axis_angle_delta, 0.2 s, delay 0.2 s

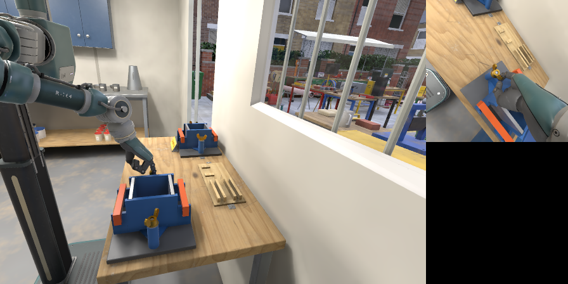R 344 -290 121, -32 -12 -94, 89 31 -34, 0, tips 32 78 94, 27 123 114, 5 40 64, -10 38 59, -22 37 54. Base. Camera 436 -885 478, 24 89 -38, 97 -24 6

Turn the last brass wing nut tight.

position: -1.0 0.7 -0.1; rotation: 0.15 0.69 0.71 0.6; thumb: 0.0 0.0 0.0; index: 0.1 -1.7 0.7; middle: 0.0 0.0 0.0; ring: 0.0 0.0 0.1; little: 0.0 0.0 0.0
base: 0.0 0.0 0.0
